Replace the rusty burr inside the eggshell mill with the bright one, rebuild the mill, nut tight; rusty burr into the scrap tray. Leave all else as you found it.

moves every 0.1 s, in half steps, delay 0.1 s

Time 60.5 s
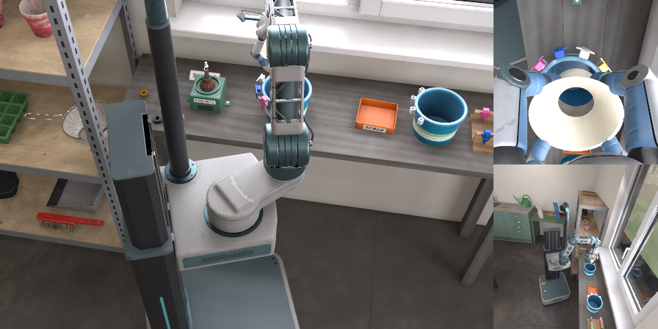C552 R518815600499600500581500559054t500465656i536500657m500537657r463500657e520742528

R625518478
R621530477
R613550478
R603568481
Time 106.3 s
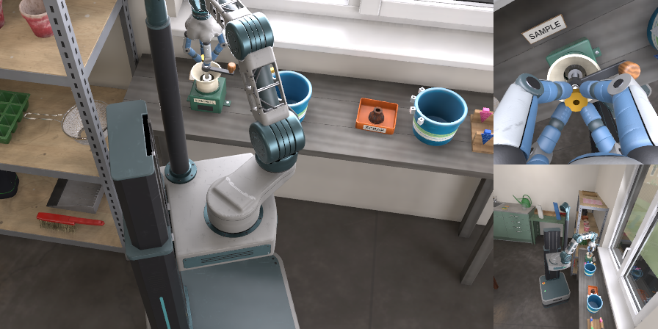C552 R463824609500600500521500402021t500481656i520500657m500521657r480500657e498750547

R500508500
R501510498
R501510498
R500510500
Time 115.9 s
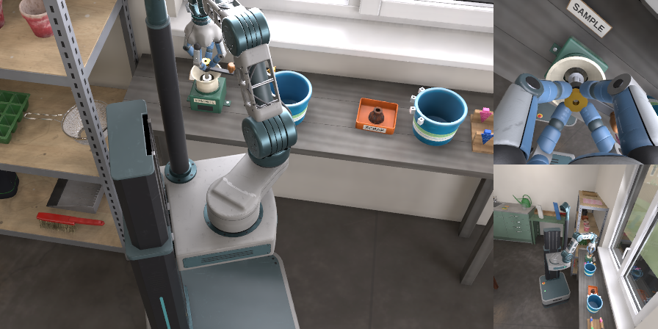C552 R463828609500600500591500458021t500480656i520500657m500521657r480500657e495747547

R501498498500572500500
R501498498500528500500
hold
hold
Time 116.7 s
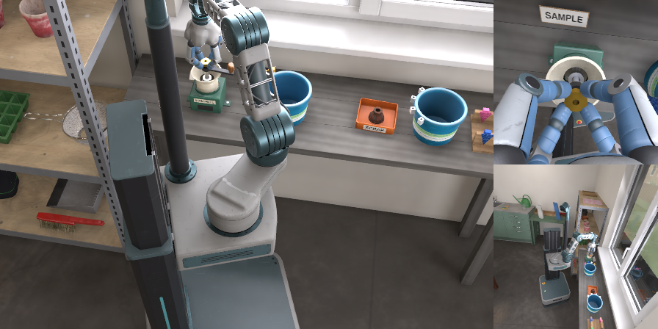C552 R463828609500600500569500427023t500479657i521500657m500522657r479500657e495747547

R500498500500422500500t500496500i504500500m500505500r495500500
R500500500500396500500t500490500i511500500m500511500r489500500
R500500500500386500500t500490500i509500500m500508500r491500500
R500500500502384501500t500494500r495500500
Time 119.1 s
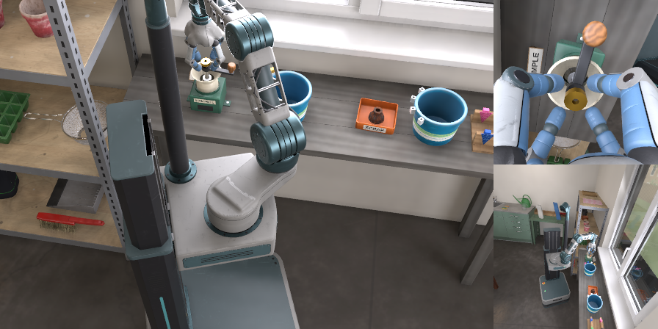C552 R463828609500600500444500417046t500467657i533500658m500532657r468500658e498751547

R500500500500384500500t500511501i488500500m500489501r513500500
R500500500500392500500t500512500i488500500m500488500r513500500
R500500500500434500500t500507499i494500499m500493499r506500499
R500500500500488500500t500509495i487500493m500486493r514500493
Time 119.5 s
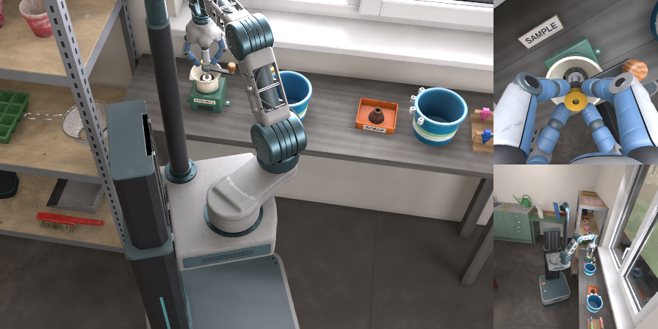C552 R463828609500600500520500402027t500477658i523500658m500523658r477500659e498751547

R500500500502550501500t500520488i468500480m500469480r532500479
R501500498502596501500t500530479i455500464m500455464r545500463
R501498498500618500500t500531479i454500462m500454462r546500461
R500496500500622500500i455500463m500455463r545500462
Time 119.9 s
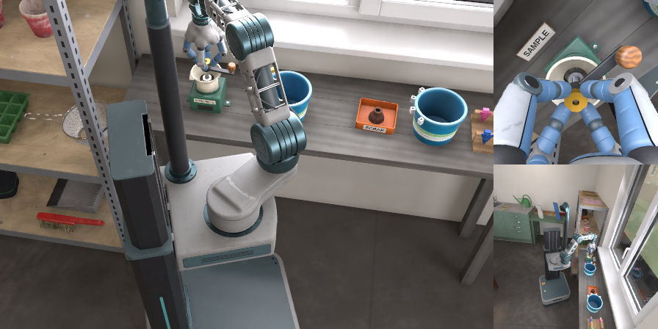C552 R463828609500600500477500403022t500480656i521500656m500521657r480500657e498751547

R500496500500622500500
R500496500500622500500
R500496500500622500500
R500496500500620500500e500502500
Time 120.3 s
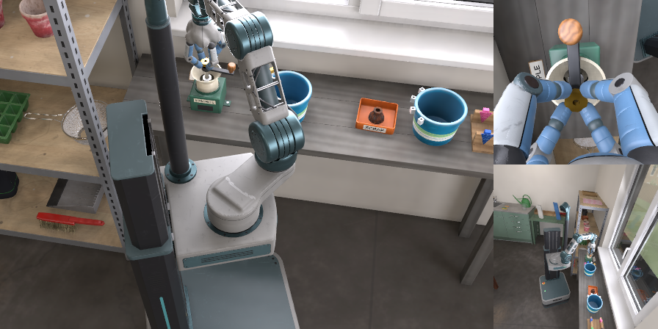C552 R463828609500600500409500458022t500480656i521500656m500521657r480500656e497750547

R500496500500620500500
R500496500500622500500
R500496500500622500500
R500496500500620500500
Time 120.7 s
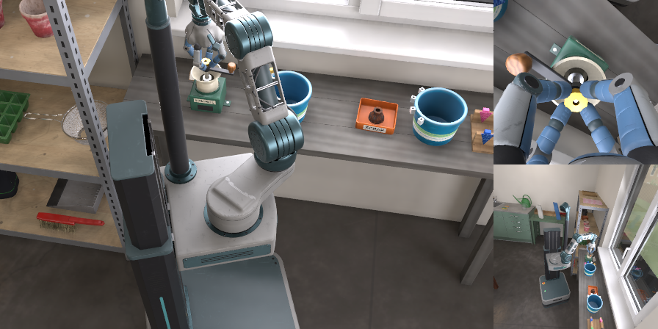C552 R463828609500600500406500534022t500480656i521500656m500521657r480500656e497750547

R500496500500620500500
R500496500500622500500
R500496500500622500500
R500496500500622500500t500529481
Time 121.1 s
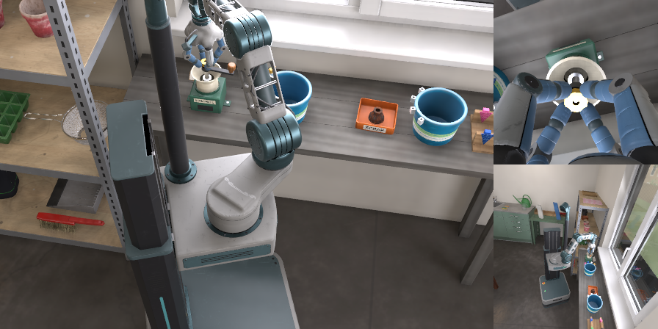C552 R463828609500600500478500598022t500480656i521500656m500521657r480500656e497749547

R500496500499620502500
R500496500499620502500
R500496500500620500500
R500496500500622500500e501498498
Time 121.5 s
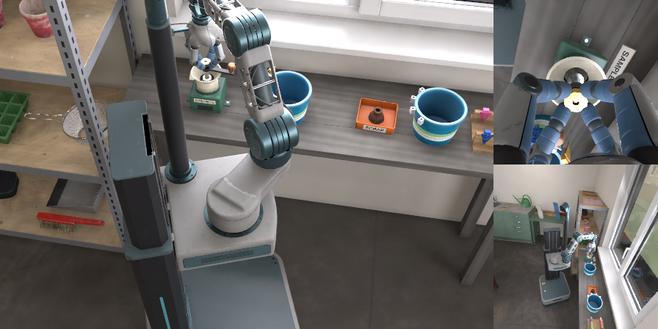C552 R463828609500600500562500579022t500480656i521500656m500521656r480500657e496748547

R500496500502622501500
R500496500502622501500
R500498500500622500500
R500496500500620500500
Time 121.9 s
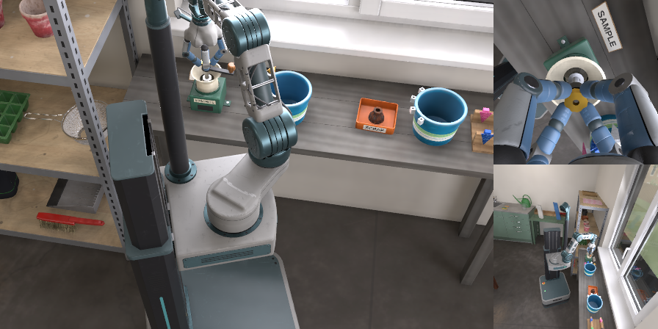C552 R463828609500600500599500512022t500480656i521500656m500521657r480500657e496747546

R500496500500620500500
R500496500500614500500
R500496500500572500500
R500496500502526501500
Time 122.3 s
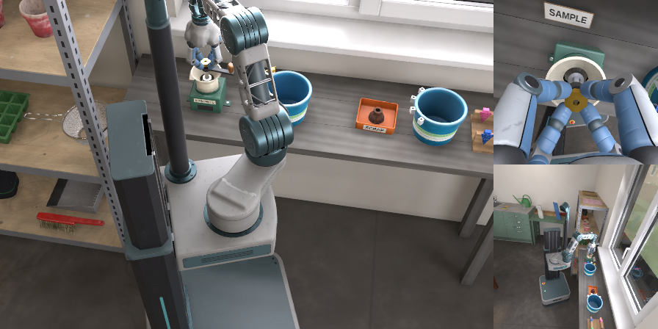C552 R463828609500600500568500427022t500480656i521500656m500521657r480500657e495746547

R501496498502504501500
hold
Rt500523487i463500474m500463474r537500474
R500496500500496500500t500508496i486500493m500486493r514500493
R500496500500490500500t500499500i501500500m500501500r499500500
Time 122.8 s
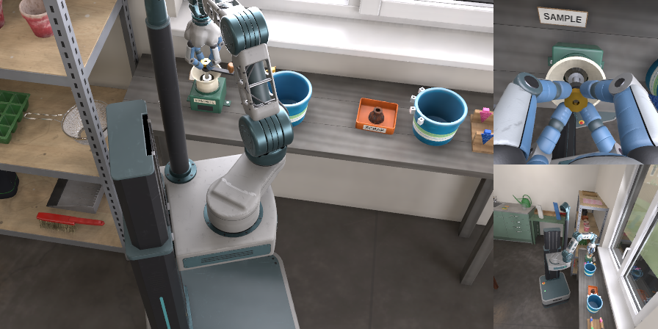C552 R463828609500600500565500424022t500480656i521500656m500521657r480500657e495746546

R500496500500472500500t500497500i503500500m500503500r497500500
R500496500500452500500t500496500i505500500m500504500r496500500
R501498498500422500500t500490501i509500500m500509500r490500500
R501502498500398500500t500492501
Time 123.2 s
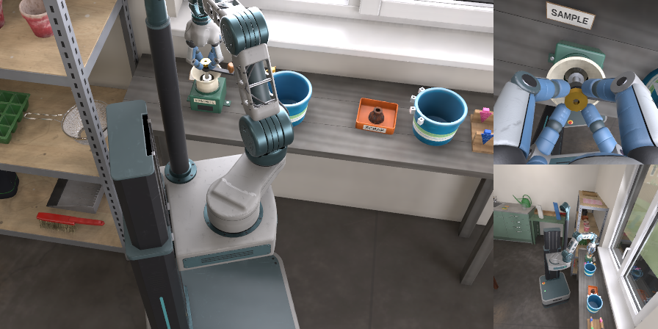C552 R463828610500600500578500438029t500476656i524500657m500525657r476500657e495746547

R501502498500386500500r494500500
R500500500500382500500
R500500500500382500500e507510500
R500500500500384500500
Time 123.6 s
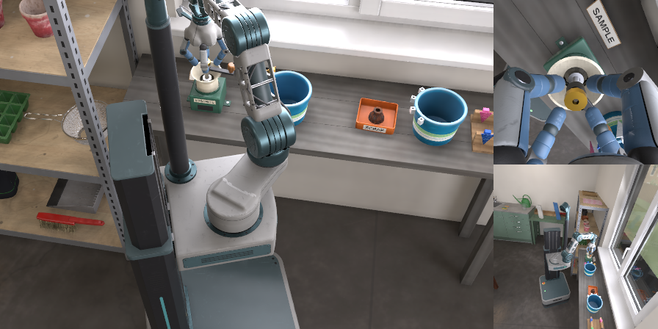C552 R463828609500600500599500513045t500468657i532500657m500532657r468500657e496747547

R500500500500384500500
R500500500500384500500
R501500498500384500500
R501498498500384500500
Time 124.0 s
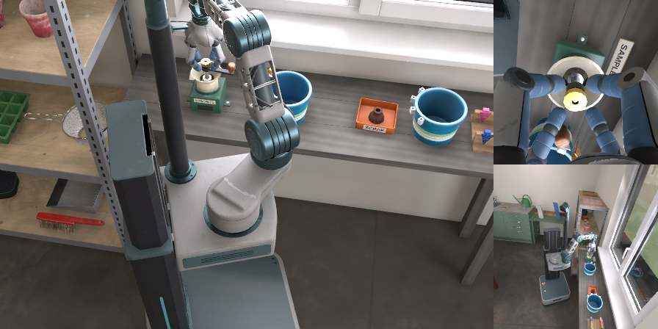C552 R463828609500600500563500577045t500468657i532500657m500533657r467500657e496749547

R500498500500384500500
R500500500500382500500
R500500500500382500500
R498500499501384498500
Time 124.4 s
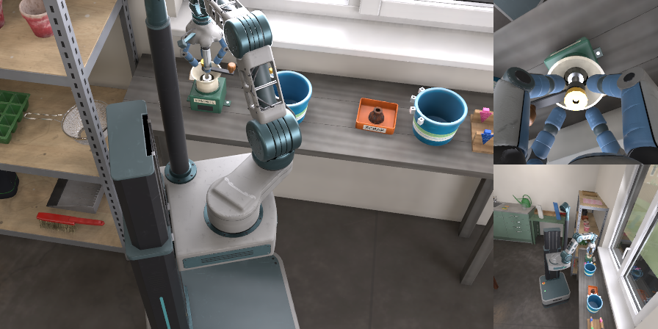C552 R463828609500600500472500596045t500468657i532500657m500533657r467500657e497749547

R498500499501384498500
R500500500500384500500
R500500500500384500500
R500500500500384500500
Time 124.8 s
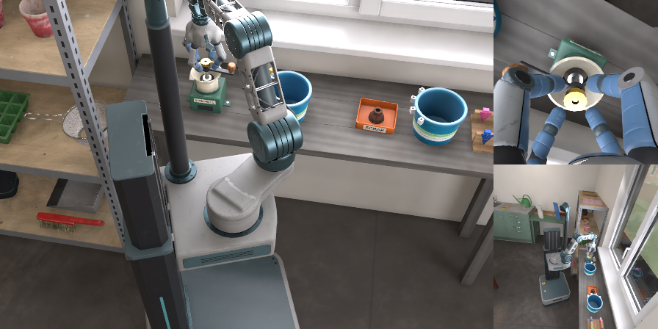C552 R463828609500600500409500541045t500468657i532500657m500533657r467500657e497750547

R500498500500384500500
R500500500500384500500
R501500498501382498500
R501500498501382498500
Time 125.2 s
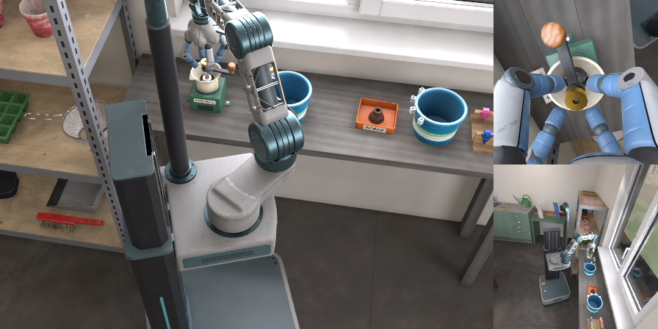C552 R463828609500600500409500458045t500468657i532500657m500533657r467500657e497750547

R500498500500384500500
R500500500500384500500t500505500i495500500m500495500r505500500
R500500500500384500500t500511500i489500500m500489500r511500500
R498500499500392500500t500511500m500489500r511500500
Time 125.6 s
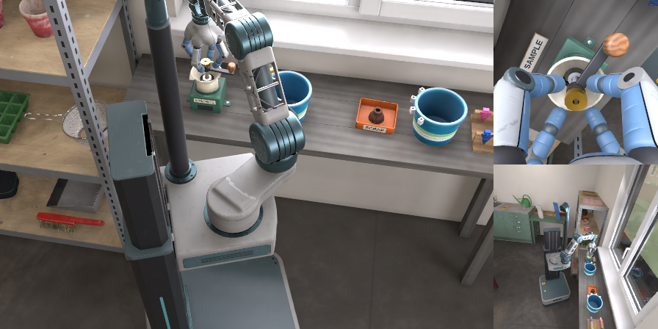C552 R463828609500600500463500407045t500468657i532500657m500533657r468500657e497751547

R500500500502434501500t500510500i489500500m500488500r511500500
R501500498502488501500t500502499i496500498m500495498r505500498
R501500498500550500500t500514491i478500486m500476485r522500486
R500500500498596499500t500526482i462500471m500461470r539500471
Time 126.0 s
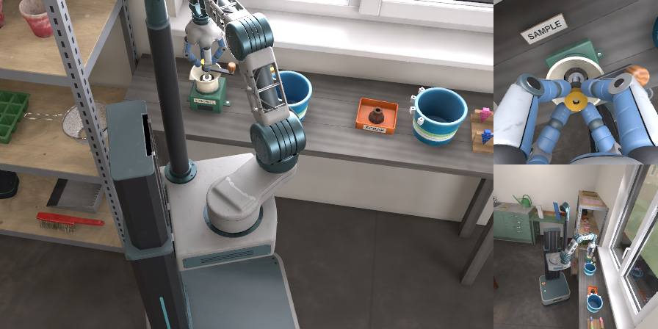C552 R463828609500600500521500402026t500478658i523500658m500523658r477500658e498751547

R500498500500618500500t500531478i456500464m500456463r544500464e502506501
R500496500502622501500t500529480i457500466
R501496498502622501500
R500496500500622500500m500457465
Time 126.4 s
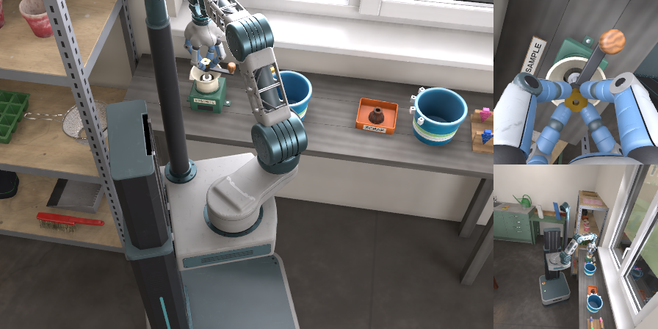C552 R463828609500600500446500416022t500480655i521500656m500521656r480500656e498751547

R500496500500622500500
R500496500500620500500
R500496500500620500500
R500496500500622500500
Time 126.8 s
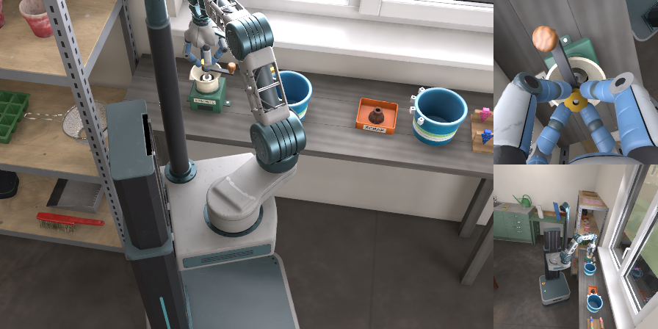C552 R463828609500600500401500489022t500480655i521500656m500521656r480500656e498750547

R500496500500622500500
R500496500500620500500
R500496500500620500500
R500496500500622500500
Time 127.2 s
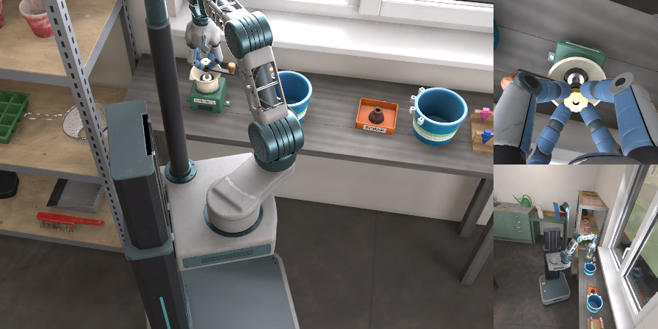C552 R463828609500600500429500571022t500480655i521500656m500521656r480500656e497750547

R500496500499622502500
R500496500499622502500
R500496500500620500500
R500496500500620500500
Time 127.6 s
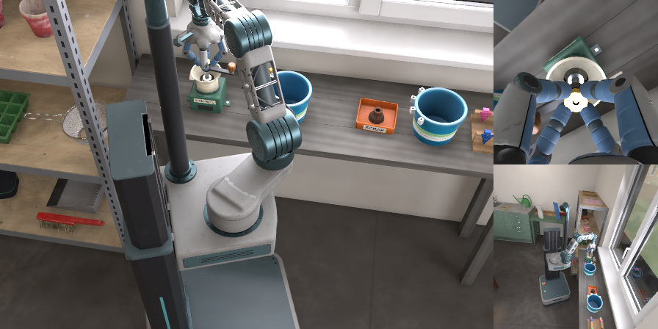C552 R463828609500600500511500599022t500480655i521500656m500521656r480500656e497749547

R500496500500622500500
R500496500500622500500
R500496500500620500500
R500496500502620501500
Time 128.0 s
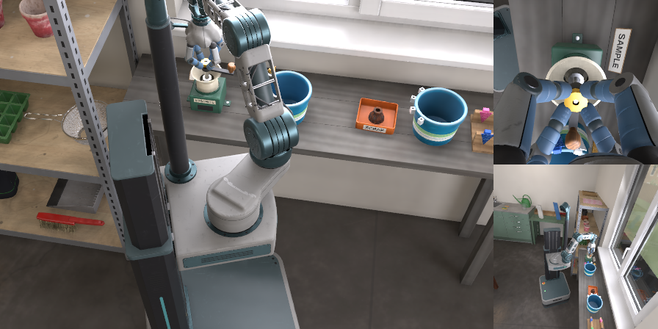C552 R463828609500600500584500554022t500480655i521500656m500521656r480500656e496748547

R500496500502622501500
R500496500500622500500e503502500
R500496500500620500500
R501496498502612501500
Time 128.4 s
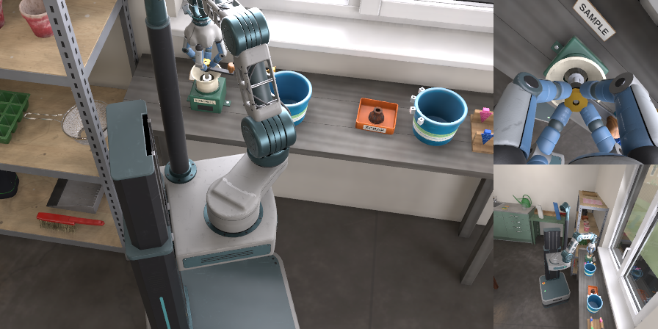C552 R463829609500600500595500468022t500480655i521500656m500521656r479500656e495747547

R501496498502572501500
R501496498500528500500
hold
hold
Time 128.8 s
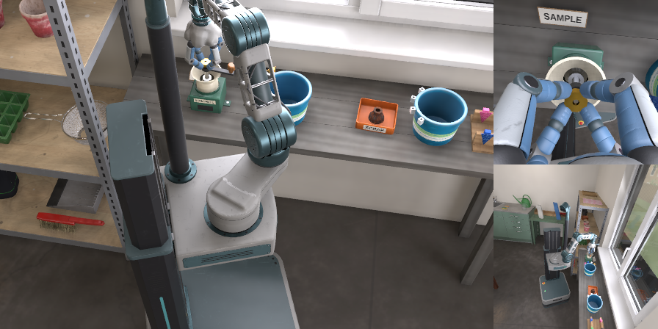C552 R463829609500600500565500424022t500480655i521500656m500521656r480500656e495747547

hold
hold
R500496500500496500500t500515492i476500486m500475485r524500486
R500496500500490500500t500499500i499500500m500501500r499500500
R500496500502472501500t500498500i502500500m500502500r498500500
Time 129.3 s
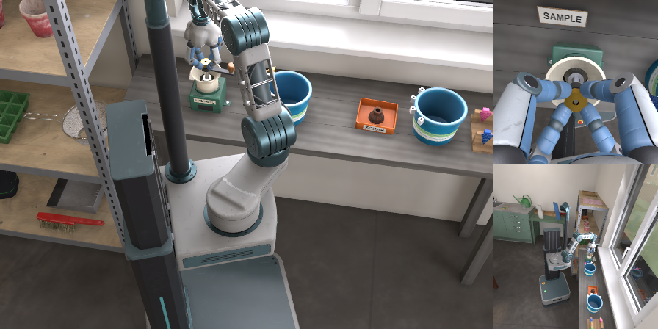C552 R463829609501600500566499425023t500479655i521500656m500521656r479500656e495747547

R501496498502452501500t500496500i504500500m500504500r496500500
R501498498500422500500t500492500i508500500m500508500r493500500
R500500500500396500500t500491501i508500500m500508500r492500500
R500500500500384500500i506500501m500506501r494500501
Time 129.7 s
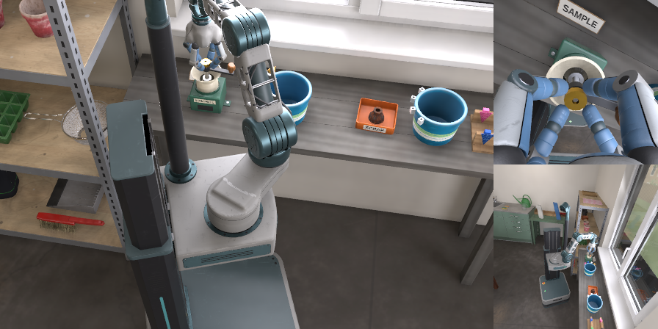C552 R463828609500600500592500461037t500472656i527500656m500528657r473500656e496747546

R501500498500382500500t500497501
R500500500500382500500t500499501i502500501r498500501
R500500500500382500500
R500500500500382500500
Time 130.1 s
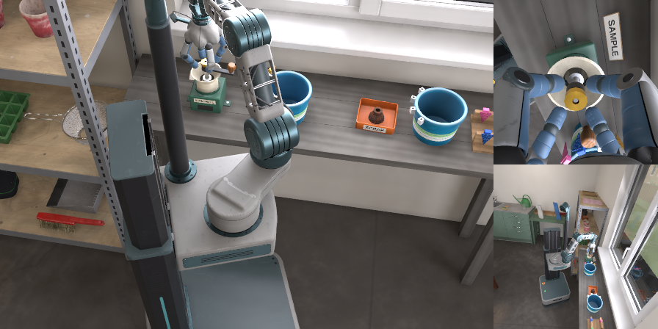C552 R463828609500600500589500545045t500467657i532500657m500532657r468500657e496748547

R500500500500382500500
R498500499501382498500
R500500500501384498500
R501500498500384500500
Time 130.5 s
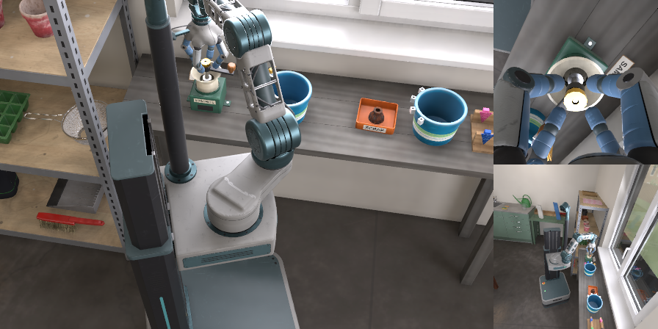C552 R463828609500600500523500597045t500467657i532500657m500532658r468500658e497748547

R500500500498382499500
R500500500500382500500
R500500500500382500500
R501498498500382500500
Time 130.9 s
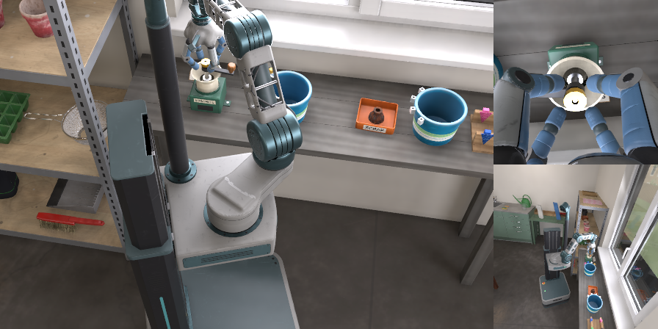C552 R463828609500600500441500581045t500467657i532500657m500532658r468500658e497749547

R500498500501382498500
R498500499501382498500
R500500500500384500500
R500500500500384500500
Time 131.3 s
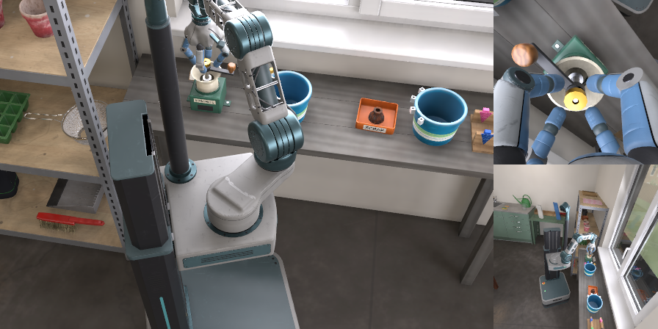C552 R463828609500600500400500506045t500467657i532500657m500532658r468500658e497749547

R500500500500382500500
R498500499501382498500
R500500500501382498500t500506500i494500500m500494500r506500500e501510498
R500498500500382500500t500512500i488500500m500488500r512500500
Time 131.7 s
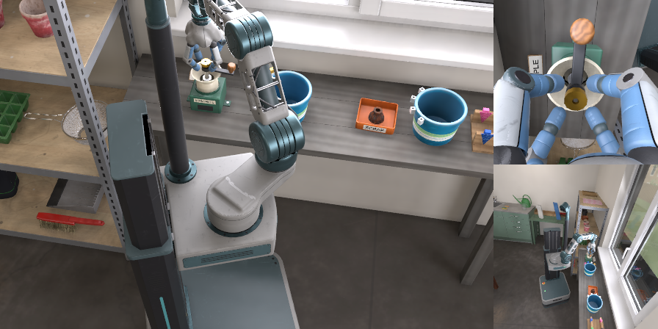C552 R463828609500600500430500428045t500468657i532500657m500532658r468500658e497750547

R501498498500392500500t500512500i488500500m500488500r512500500
R500500500500434500500t500504499i497500499m500497499r504500499
R500500500500488500500t500509495i485500492m500484492r515500492
R500500500500546500500t500522487i467500478m500466478r533500478
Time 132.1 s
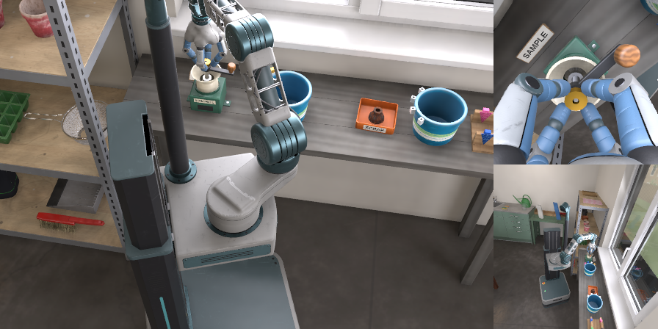C552 R463828609500600500484500401026t500478657i523500657m500523658r477500658e498751547

R500500500502590501500t500531479i454500464m500454463r546500463
R500498500502610501500i455500464m500454463
R500496500500612500500m500455463
R500496500500612500500
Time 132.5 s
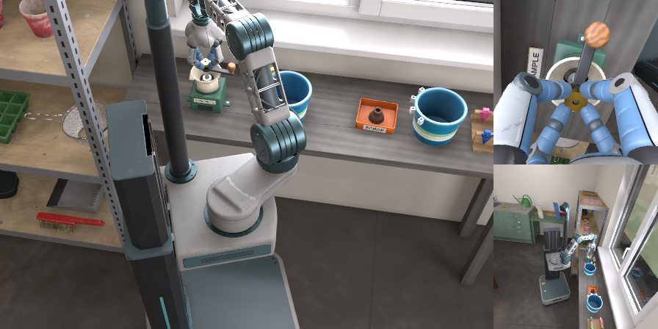C552 R463828609500600500428500430022t500480655i520500656m500521656r480500656e498751547

R500496500500612500500
R500496500500612500500
R500496500500612500500
R500496500500614500500
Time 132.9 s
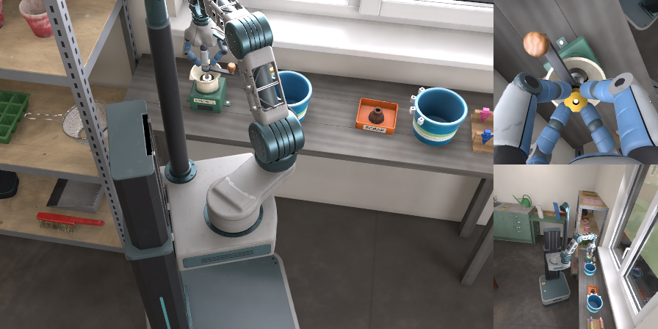C552 R463828609500600500400500505022t500480655i520500656m500521656r480500656e497750547

R500496500500614500500
R500496500500612500500
R500496500500612500500
R500496500500612500500
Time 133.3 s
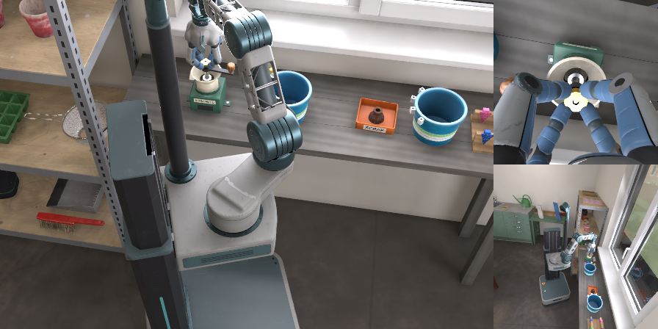C552 R463828609500600500436500577022t500480655i520500656m500521656r480500656e497749547

R500496500500612500500e500500500
R500494500500612500500
R500494500499612502500
R500494500499612502500
